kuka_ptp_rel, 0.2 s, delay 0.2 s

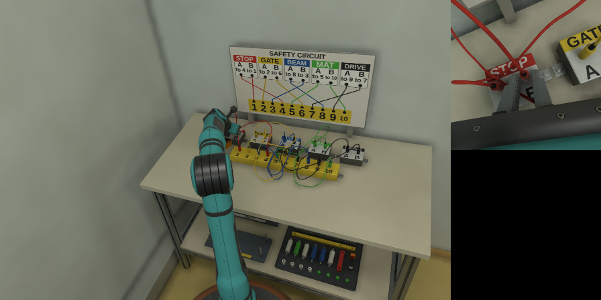R joints -27 8 106 -38 38 -119, 786 269 64, 63 -11 -77, -17 -98 0, 20. Base. Camera -440 -353 1150, 66 38 -66, 39 -91 -14

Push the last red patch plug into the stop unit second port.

PTP_REL {A1 -0.66, A2 -1.37, A3 0.06, A4 0.64, A5 1.40, A6 -0.49}
